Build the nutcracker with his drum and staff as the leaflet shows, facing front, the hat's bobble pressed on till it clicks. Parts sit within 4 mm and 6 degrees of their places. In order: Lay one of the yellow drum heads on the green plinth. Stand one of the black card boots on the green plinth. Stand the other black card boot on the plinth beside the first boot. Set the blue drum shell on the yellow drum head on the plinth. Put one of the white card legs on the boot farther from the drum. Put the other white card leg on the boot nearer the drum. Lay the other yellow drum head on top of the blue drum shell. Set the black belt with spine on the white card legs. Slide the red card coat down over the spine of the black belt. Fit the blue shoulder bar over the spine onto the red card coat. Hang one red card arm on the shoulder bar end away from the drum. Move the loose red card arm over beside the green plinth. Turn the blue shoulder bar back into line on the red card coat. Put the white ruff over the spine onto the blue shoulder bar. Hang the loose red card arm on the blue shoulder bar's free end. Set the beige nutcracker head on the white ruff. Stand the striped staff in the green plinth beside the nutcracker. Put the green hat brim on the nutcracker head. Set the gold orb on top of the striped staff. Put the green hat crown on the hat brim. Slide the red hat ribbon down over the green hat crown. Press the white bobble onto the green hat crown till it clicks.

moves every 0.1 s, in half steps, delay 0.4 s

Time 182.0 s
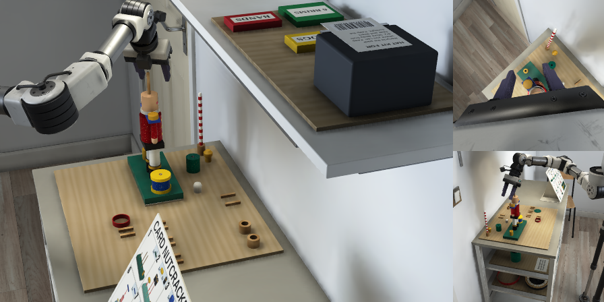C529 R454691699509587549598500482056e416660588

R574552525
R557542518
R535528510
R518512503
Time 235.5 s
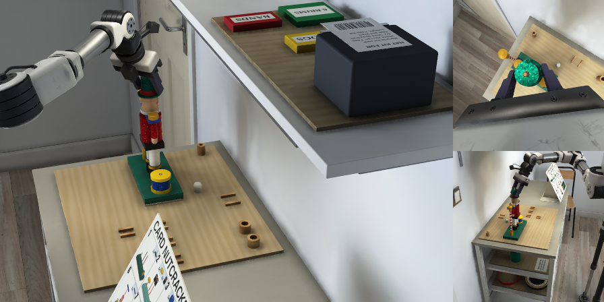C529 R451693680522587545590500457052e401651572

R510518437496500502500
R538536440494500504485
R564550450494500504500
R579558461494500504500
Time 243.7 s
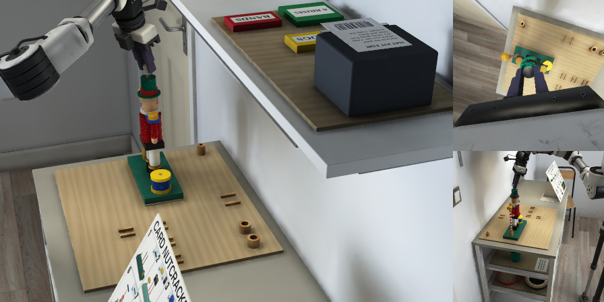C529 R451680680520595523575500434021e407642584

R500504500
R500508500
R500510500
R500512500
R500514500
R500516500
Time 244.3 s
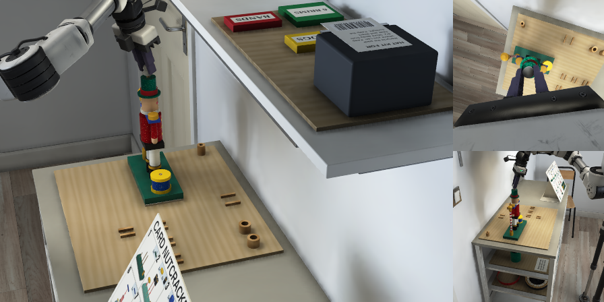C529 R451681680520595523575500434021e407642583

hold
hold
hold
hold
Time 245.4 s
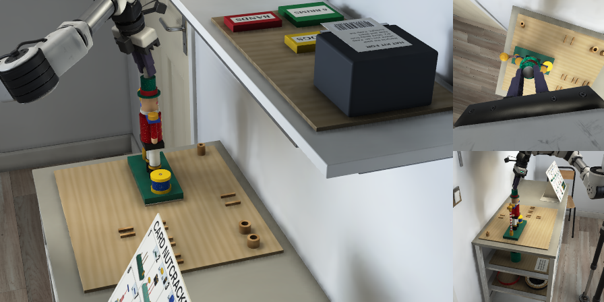C529 R451682679520595523575500434021e407642583

hold
R500500500
hold
hold
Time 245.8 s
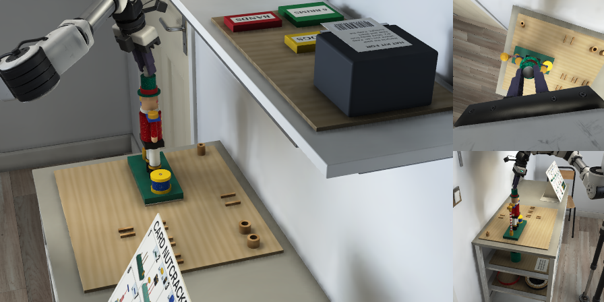C529 R451681680519595523575500434021e407642583

R500504500
R500508500
R500506500
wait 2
R500500500500500500516
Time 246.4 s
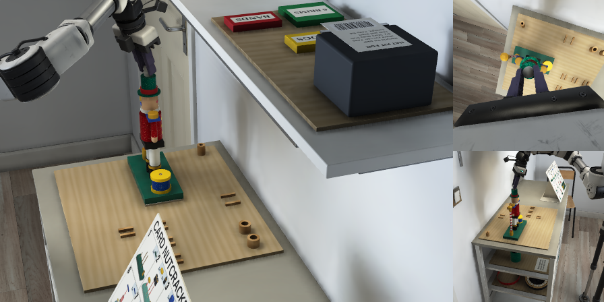C529 R451681680519595523575500434021e407642583

hold
hold
hold
hold
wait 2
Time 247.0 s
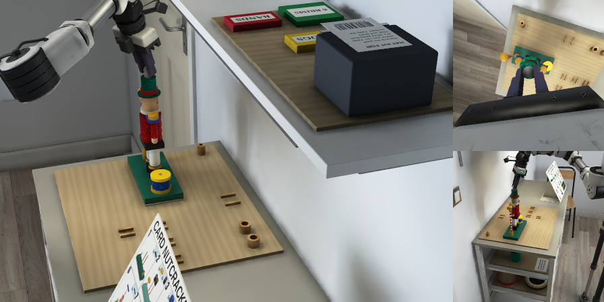C529 R451682680519595523575500434028e407642583

hold
R498484500
R498470498
R500464494
R503468486
R502484464
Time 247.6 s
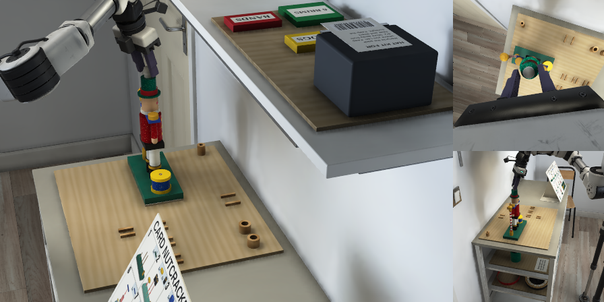C529 R451681680519595523575500434037e407642583

R506502442
R520524441
R533540456
R534544476500496500500
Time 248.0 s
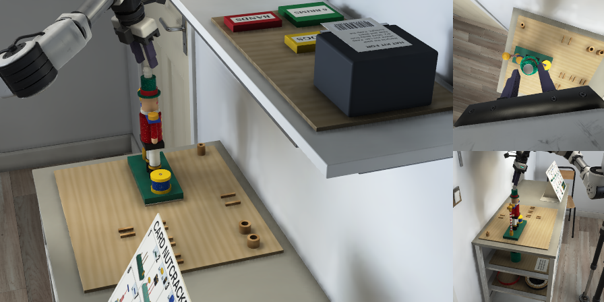C529 R451675678520595523575500434037e406640583

R531540490500494500500
R528534500500488500500
R530534504500480500500
R540538509500472500500
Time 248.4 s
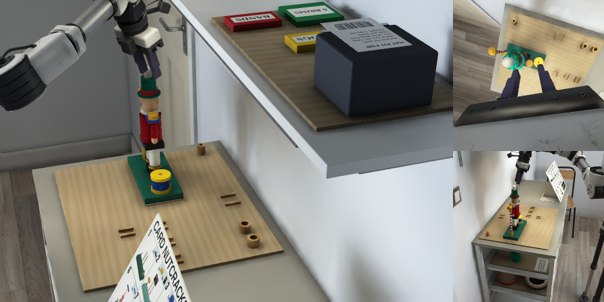C529 R456680666519595523576501435037e402646576

R551544513500466500500
R557544518500462498500
R559540522500462498500
R557532524500466498500
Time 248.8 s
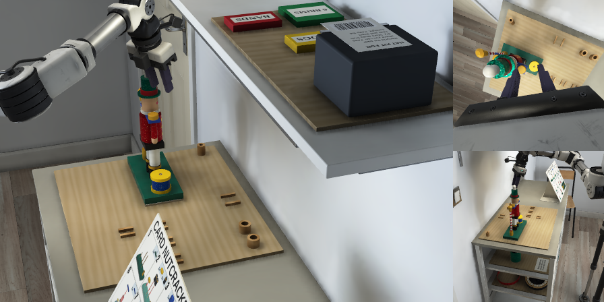C529 R462687666517595525581501442037e405650577

R553528524500470498500
R555526524500480500500
R556526526498492500500
R549522521
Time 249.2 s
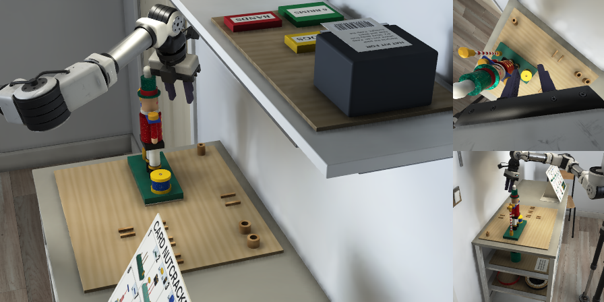C529 R475697671509595529595501469037e415660587

R535516516500500498500
R520508507
R506502502
hold
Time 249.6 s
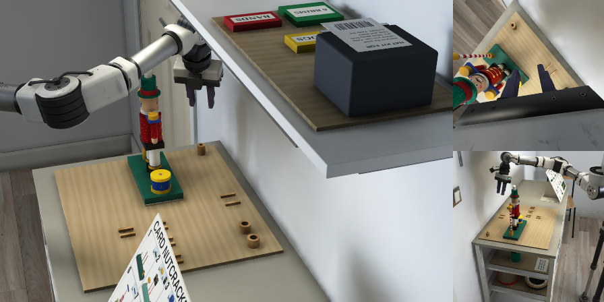C529 R486702676505595529598501481037e420662595

hold
hold
hold
hold
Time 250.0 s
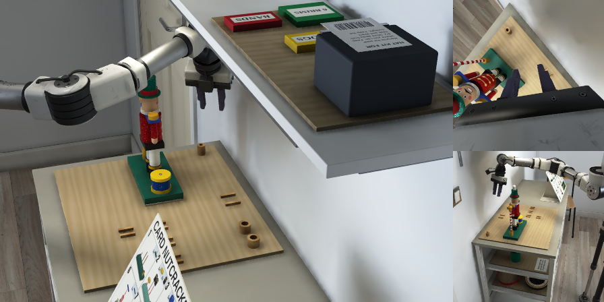C529 R490704678505595530598501481037e422663600

hold
hold
hold
hold
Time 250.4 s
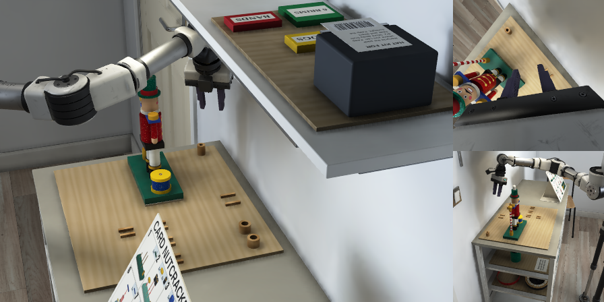C529 R490704678505595530598500481037e422663600

hold
hold
hold
hold
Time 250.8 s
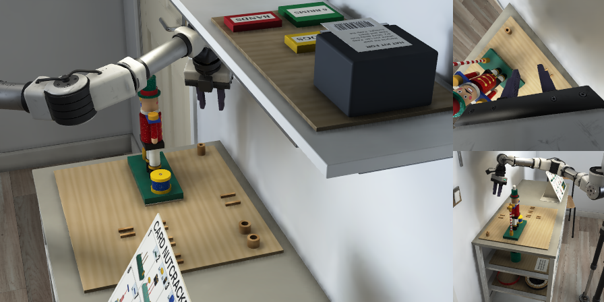C529 R490704678505595530598500481037e422663600

done
